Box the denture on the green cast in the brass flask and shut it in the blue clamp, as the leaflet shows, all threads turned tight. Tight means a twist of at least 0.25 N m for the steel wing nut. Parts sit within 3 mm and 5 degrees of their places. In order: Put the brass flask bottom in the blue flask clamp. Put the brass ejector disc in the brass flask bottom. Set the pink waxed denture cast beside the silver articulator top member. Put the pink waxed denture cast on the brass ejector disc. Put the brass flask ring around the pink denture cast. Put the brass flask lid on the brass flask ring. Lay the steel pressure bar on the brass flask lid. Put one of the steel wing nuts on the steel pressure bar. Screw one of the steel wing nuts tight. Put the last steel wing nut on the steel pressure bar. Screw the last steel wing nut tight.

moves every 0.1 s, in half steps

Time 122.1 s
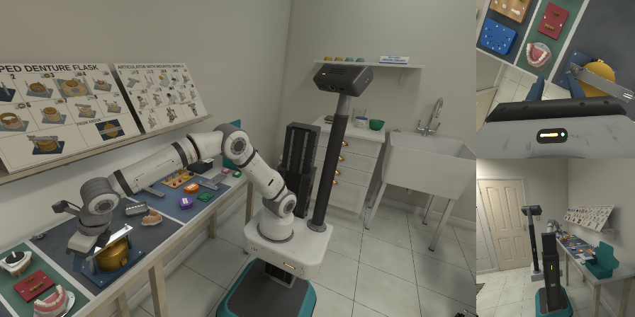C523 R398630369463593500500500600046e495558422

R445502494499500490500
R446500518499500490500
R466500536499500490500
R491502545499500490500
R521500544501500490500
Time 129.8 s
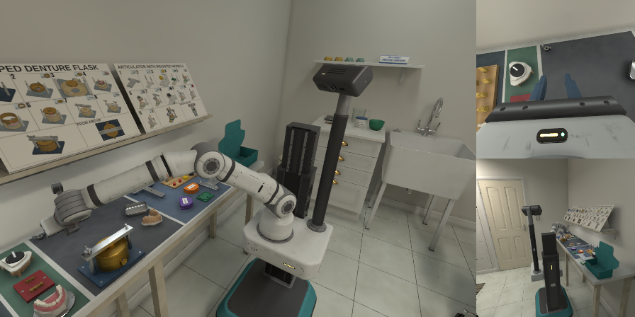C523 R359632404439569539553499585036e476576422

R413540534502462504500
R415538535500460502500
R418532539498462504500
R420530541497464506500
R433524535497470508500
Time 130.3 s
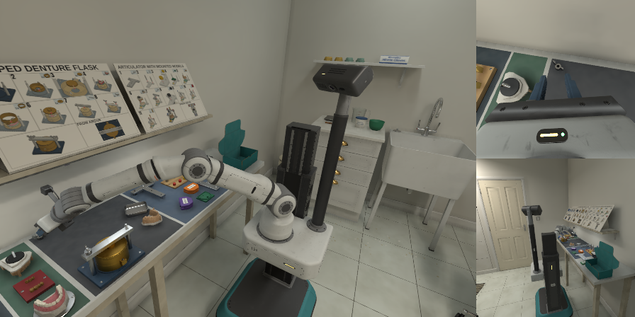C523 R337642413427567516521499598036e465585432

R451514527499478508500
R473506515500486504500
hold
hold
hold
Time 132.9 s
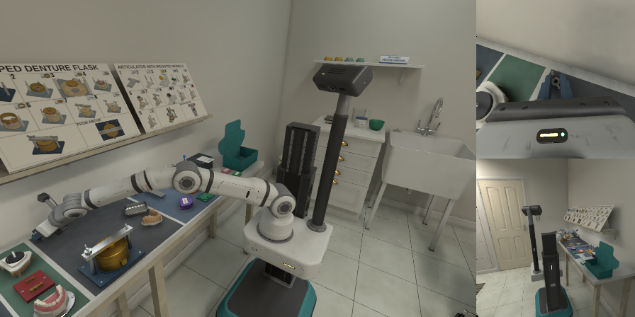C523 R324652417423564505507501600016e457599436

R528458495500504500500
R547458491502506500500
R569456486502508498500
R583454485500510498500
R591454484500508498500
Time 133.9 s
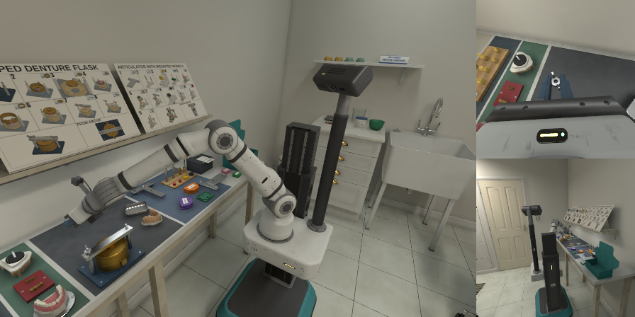C523 R366630410425564514518500598016e487559434

R595462486
R597462487500504500500
R597466489500504500500
R598470491500504498500
R600474493500504498500
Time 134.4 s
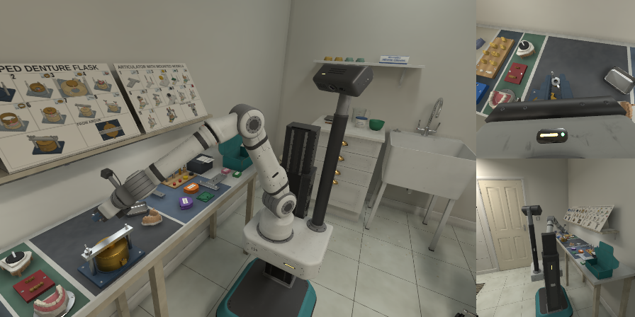C523 R392621407425564517522500598016e508545437

R602480493500504500500
R598494495500504500500
R588506498500504498500
R568516501500504498500
R548520501500504498500
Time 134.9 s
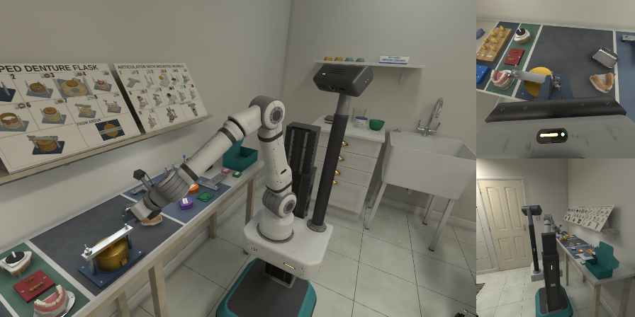C523 R415621406425564519525500597016e524539442

R524514501
hold
hold
hold
R484504504499500490500
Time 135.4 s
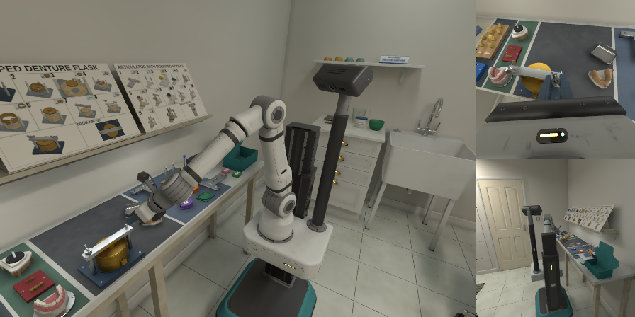C523 R417623406427565519525500597016e525538442

R471506507496500478500
R465508508493500475500
R468506505494500479500
R478508504495500487500
R486510503497500492500
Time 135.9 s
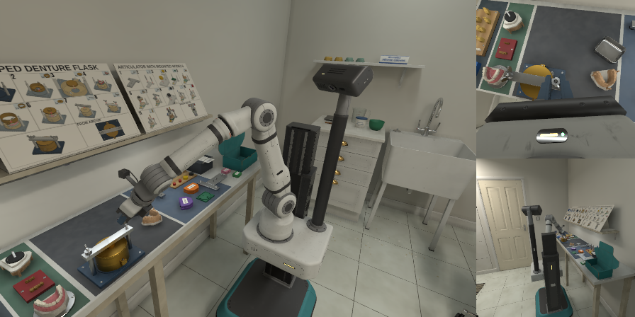C523 R409625408440578516525500597016e518541441

R496508502
R498508500
R500506500
R502506500
hold
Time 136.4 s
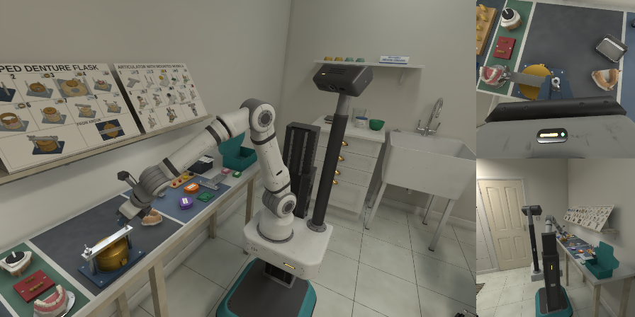C523 R409627408440578516525500597016e516541441

R504502500
R506502499500500498500
R508502499500500500500
R504500500503500512500
R504500500506500521500
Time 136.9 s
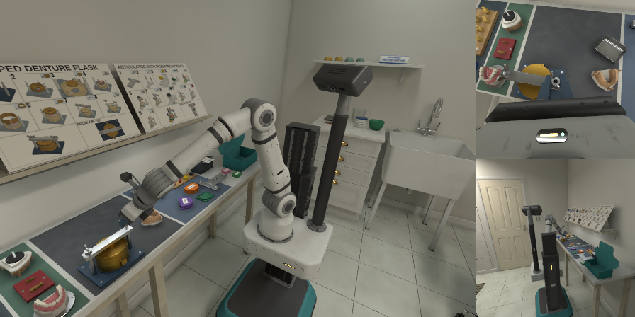C523 R410627408436575517525500597016e517541441

R504500498507500525500
R502500498507500523500
R502502500503500514500
R500504500
hold
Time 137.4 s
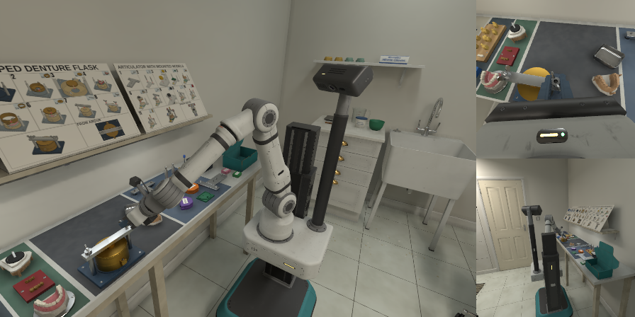C523 R410628408426565520525500597016e519541440

hold
hold
R500504500
R500508500
R500512500
R500510500
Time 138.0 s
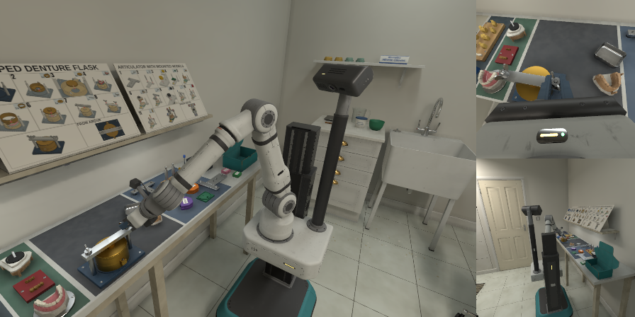C523 R410630408426565520526500597016e518541439

hold
R500504498500500500530
hold
hold
hold
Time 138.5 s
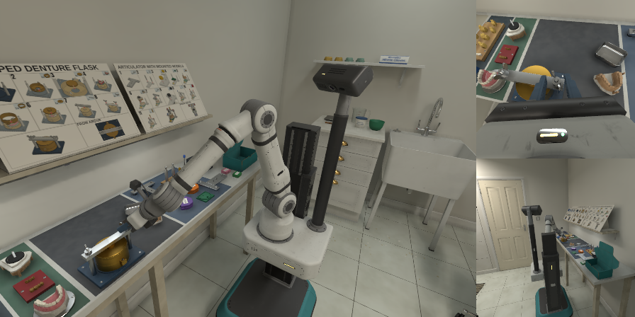C523 R410630408426565520526500597040e517541439

hold
hold
R504498498
R518492480500500496500
R528490459497500492500
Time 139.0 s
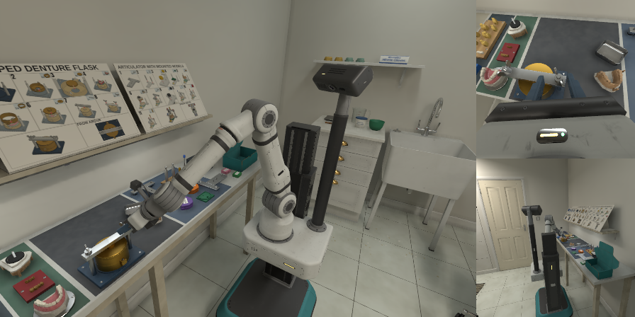C523 R413629405427566519526500597046e518541439

R517492450497500492500
R495498454497500490500
R470500465497500490500
R451502479497498490500
R446504506497498490500
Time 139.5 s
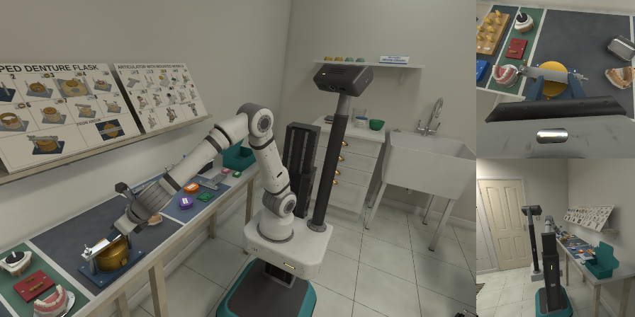C523 R408628397434573518526500597046e514544434

R453506527497498490500
R474506541497500492500
R503500546497500492500
R532498537497500492500
R549498523497500490500
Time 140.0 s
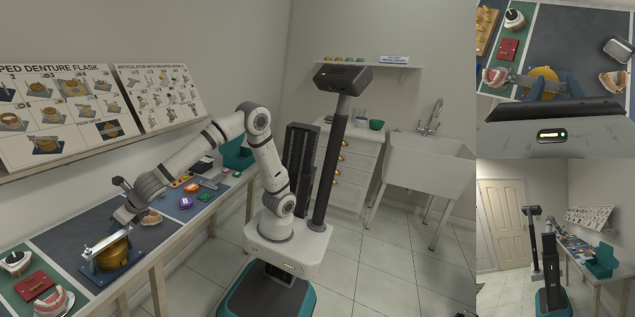C523 R407629405440578515526501597045e513543438

R556502498499500490500
R552504474499500490500
R528502457499500490500
R497502456499500490500
R470502465497500490500
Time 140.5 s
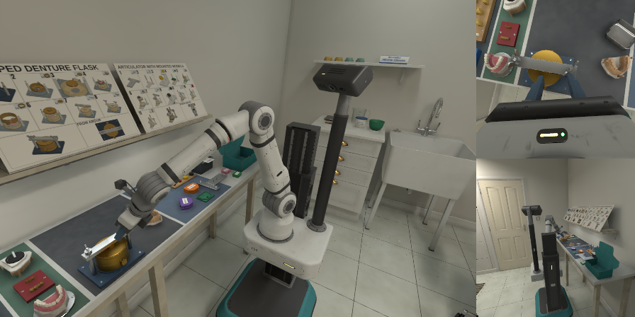C523 R413630397447583515525499597046e515543437

R452502481497500490500
R447502508497500490500
R453500529497500490500
R476500543497500490500
R503500546497500492500
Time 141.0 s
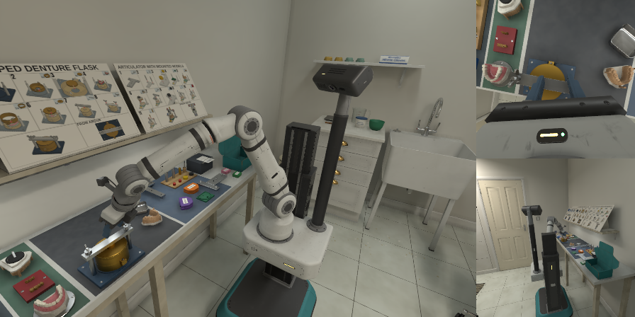C523 R404630402455588512526500597045e506546436

R532500535497500492500
R549500521499500490500
R554502496499500490500
R550502475499500490500
R526502459497500490500
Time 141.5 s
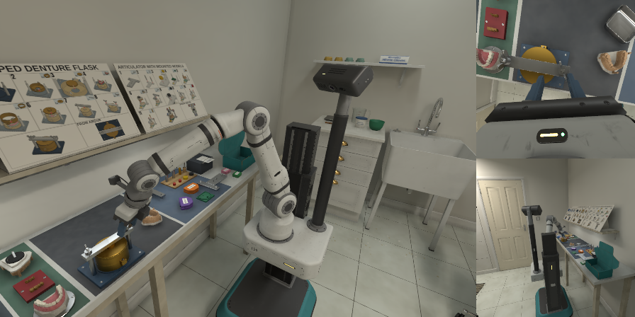C523 R415630402462592510526500597046e512543439

R497502454497500490500
R470502463497500490500
R452502481497500490500
R445502508497500490500
R453500529497498492500
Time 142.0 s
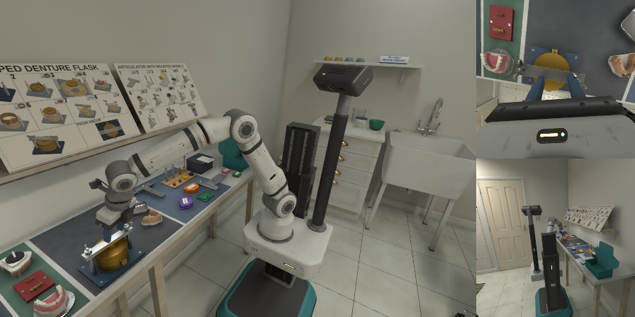C523 R405630398471595508526500597046e502549434

R476500543497498492500
R503500546497500492500
R530500535497500492500
R549500521499500490500
R556500496499500490500
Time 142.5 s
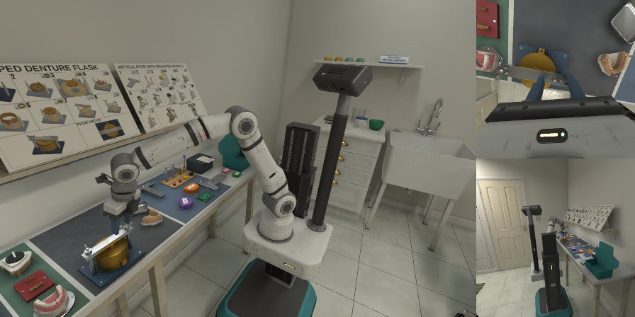C523 R410631405479598505525500597046e503547439

R549502473499500490500
R526502457499500490500
R503502455497500490500
R495502468497500494500
hold
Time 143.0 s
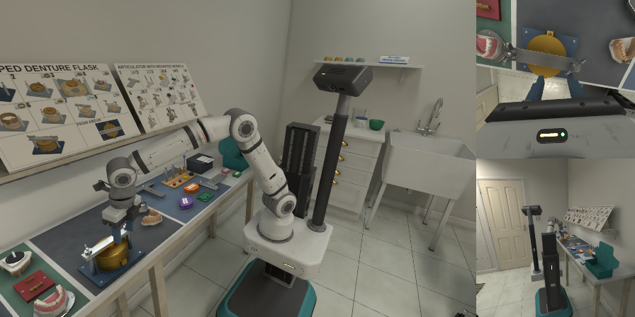C523 R415631396486599504525500597046e502549436

hold
hold
hold
R475500497500500496500
R451500495497500492500
R443502510497500490500
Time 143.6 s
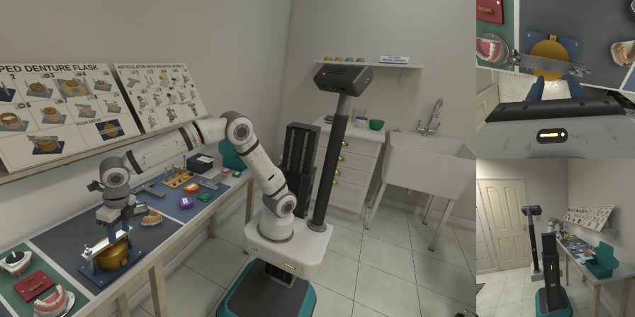C523 R410631396489599503526500597046e497552434

R453502529497500492500
R478500543497500492500
R505500546497500490500
R532500535499500490500
R545500523499500492507
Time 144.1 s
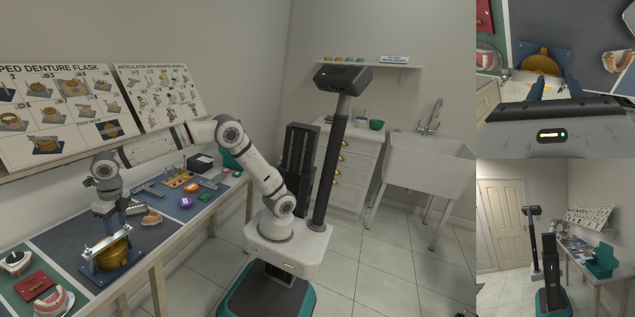C523 R407631405497600500526500597045e493554437

R536502516
R519504512500500498460
R505504508500500498460
R500502502500500500460
R500500500500500500460
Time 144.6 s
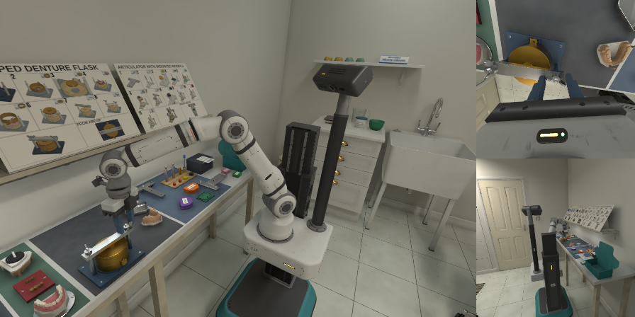C523 R412632408499600500526500597039e496551439

R500500498500500500490
R500500498500500500472
hold
hold
hold
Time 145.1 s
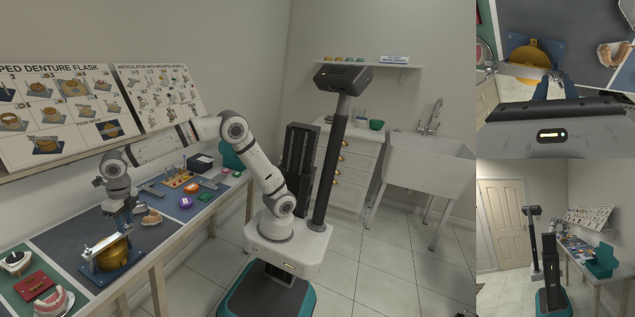C523 R412632407500600500526500597029e496551439

hold
hold
hold
hold
hold
R500500498500506500500
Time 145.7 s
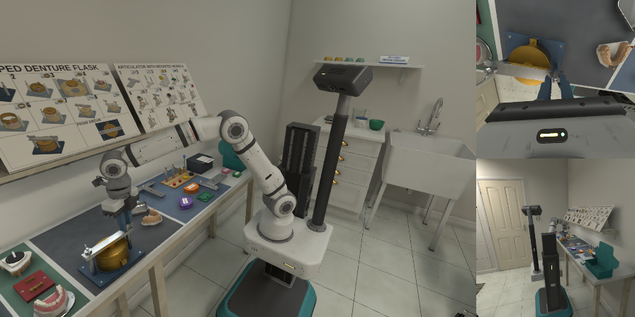C523 R412632407500600500525500597016e496551439

R500500498500538500500
R500500498500574500500
R500500498500592500500
R500500498500594500500
R500500498500594500500
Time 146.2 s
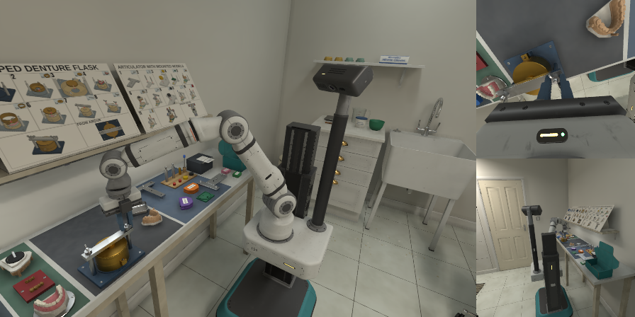C523 R412632407500600500577500564016e496551439

R500500498500596502500
R500500498500596502500
R500500498498590502500
R500500498498558500500
R500500498500524500500
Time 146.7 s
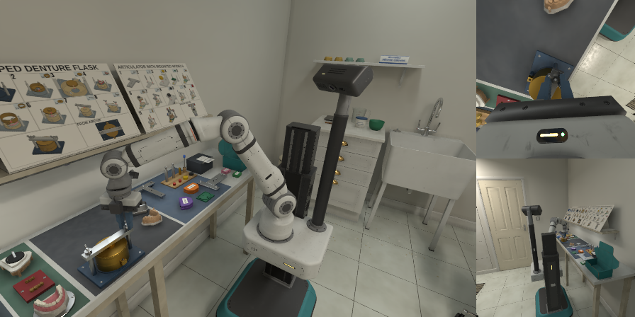C523 R412632407499600500600501496017e496551439

hold
hold
R500500498500526500500
R500500498500542500500
R500500498500532500500
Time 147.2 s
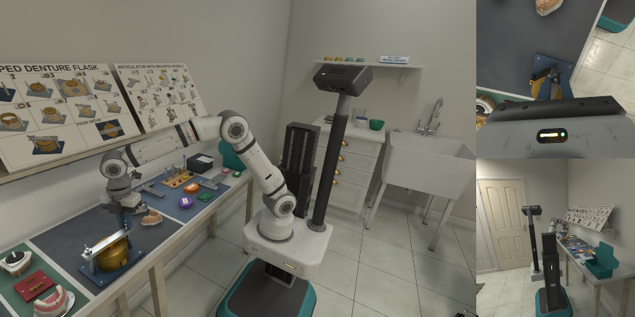C523 R412632407499600500598501482017e496551439

hold
hold
R500500498498528500500
R500500498498544500500
R500500498500534500500
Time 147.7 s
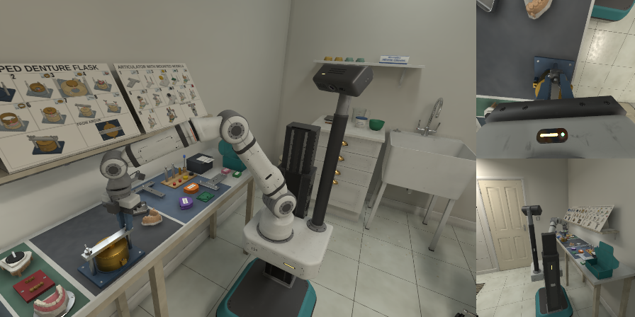C523 R412632407499600500594501466017e496551439

R500500498500518500500
hold
hold
R500500498498510500527
hold
hold
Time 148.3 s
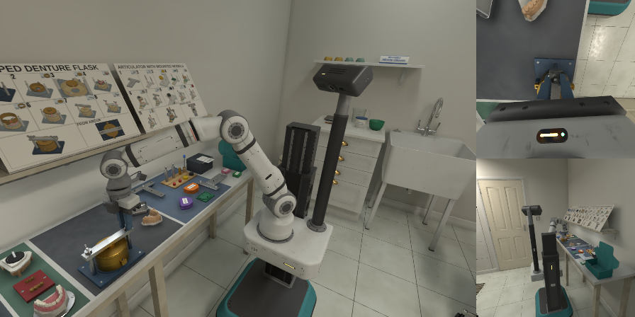C523 R412632407499600500592501462019e496551439

R500500500500508500500
hold
hold
hold
hold
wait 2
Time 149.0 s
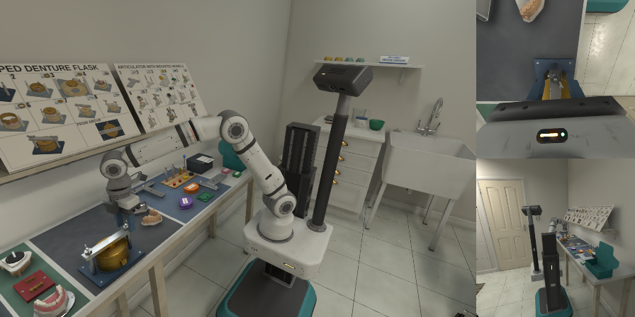C523 R412632407499600500591501458044e496551439

R500480500
R502460500
R510450503
R519450508
R538454516
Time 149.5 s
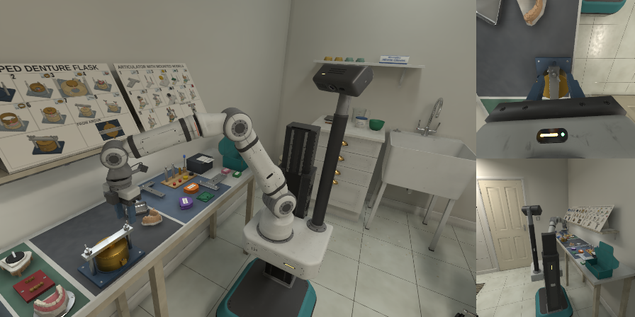C523 R414623408499600500591501458044e499549441

R553460524
R555466526
R547474523
R534482516
R523488510
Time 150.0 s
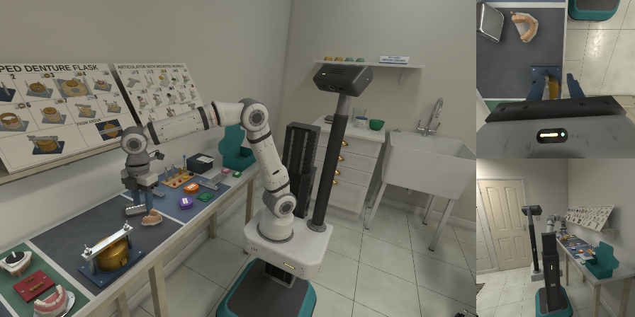C523 R427615414499600500591501458044e512542446

R513494505
R504498502
hold
hold
hold
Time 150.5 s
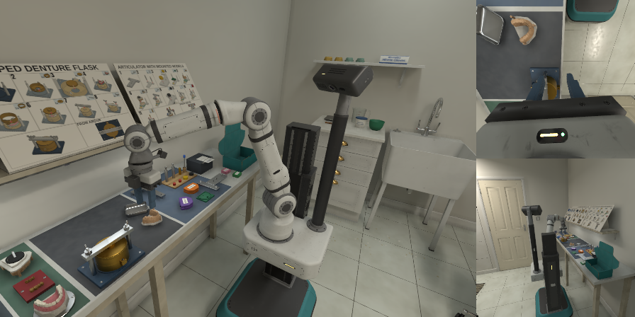C523 R428614415499600500591501458044e514541447

hold
hold
hold
hold
hold
